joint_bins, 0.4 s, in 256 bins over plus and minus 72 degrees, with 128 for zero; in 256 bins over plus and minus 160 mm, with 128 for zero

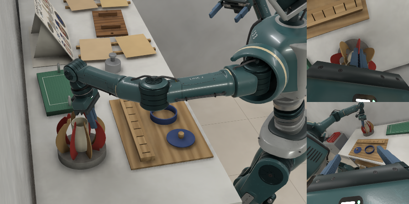R joints 19 34 22 129 -67 97 -14, 330 -193 347, 14 93 -34, 96 -21 -19, 110. L joints 87 50 -95 58 -82 97 -157, 510 420 143, -25 -7 -97, -26 97 0, 3. Torso joints 465. Base. Camera -306 1463 1161, 40 -71 -57, -86 -51 3

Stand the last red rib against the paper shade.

128 128 128 128 128 128 128 255 128 127 124 127 130 125 127 0 128 128 128 128
